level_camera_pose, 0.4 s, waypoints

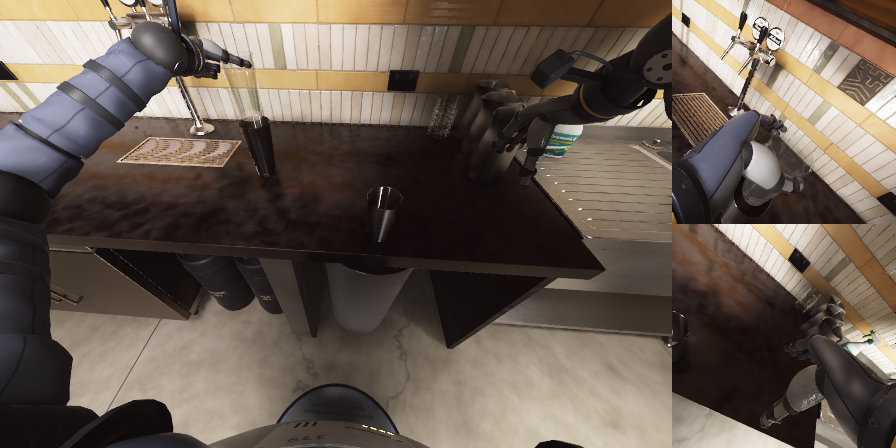R 328 237 370, 0 100 0, 8 0 100, 96, tips 15 -12 123, 21 106 124, 4 106 125, -13 107 122, -28 104 102. L -251 137 670, 58 37 72, 77 4 -64, 77, tips 15 -1 125, 23 -93 126, 6 -93 125, -10 -43 56, -22 -41 51. Camera 1391, 0 74 67, 100 0 0
R582559342500600500508500600096t500500500i500500500m500500500r500500500l500500500 L437534417558537572577504436077t500500500i500500500m500500500r500500500l500500500

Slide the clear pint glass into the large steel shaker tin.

L437534417558537572577504436063t502483500i500506500m500510499
